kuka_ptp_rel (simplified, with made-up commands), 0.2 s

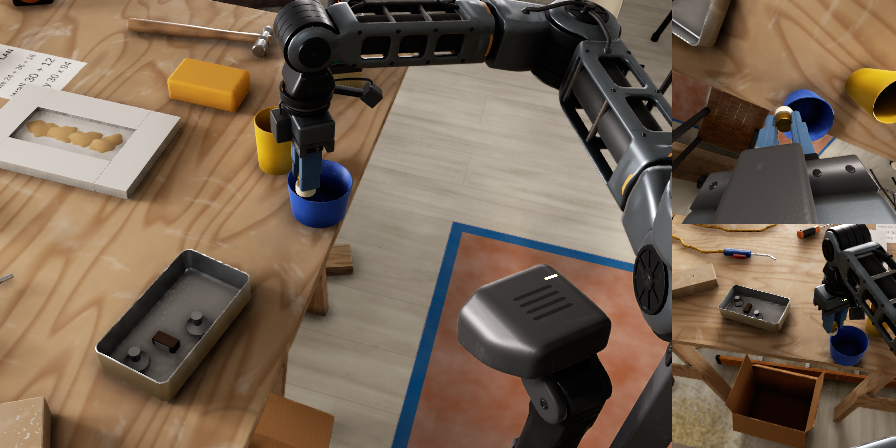R joints 68 91 -84 105 93 -96 -3, 798 -178 970, -1 0 -100, 64 -76 -1, 22. Torso joints 271. Camera 500 580 1690, 22 -67 -71, -94 -35 4

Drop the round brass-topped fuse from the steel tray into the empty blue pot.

PTP_REL {A1 2.98, A2 0.23, A3 0.11, A4 -1.04, A5 -0.07, A6 -0.45, A7 -9.20}
GRIP(12.3)
SET_torso({t1 -2.9})
